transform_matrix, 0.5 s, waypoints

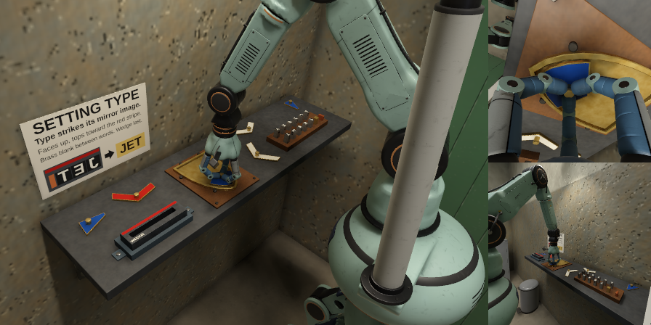R 393 92 17, 1 -1 -100, 100 -8 1, 7, tips 0 -12 131, 9 6 132, -11 5 132. Base. Camera -118 738 691, 45 -66 -60, -79 -61 8
matrix: 0.083 0.997 0.009 0.393 0.997 -0.083 -0.006 0.092 -0.005 0.010 -1.000 0.017; gripper: 0.007; thumb: 0.000 -0.012 0.131; index: 0.009 0.006 0.132; middle: -0.011 0.005 0.132
base: 0.000 0.000 0.000

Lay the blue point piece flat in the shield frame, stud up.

matrix: 0.081 0.997 -0.004 0.389 0.997 -0.081 0.000 0.092 0.000 -0.004 -1.000 0.014; gripper: 0.001; thumb: 0.000 -0.013 0.131; index: 0.010 0.006 0.132; middle: -0.012 0.005 0.132
